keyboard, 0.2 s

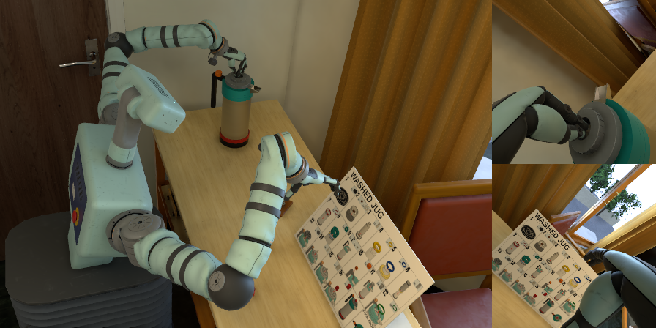R 209 893 887, 0 100 0, 95 0 31, 81, tips 12 -32 89, 18 110 90, 3 110 91. L 43 999 1578, 9 99 13, -94 12 -30, 0, tips 11 -37 105, 19 -40 105, 6 -48 106. Base. Camera 1290, 5 67 74, 100 -7 0

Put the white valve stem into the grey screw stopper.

L> thumb 0 3 1 index 0 -3 1 middle 0 -3 0
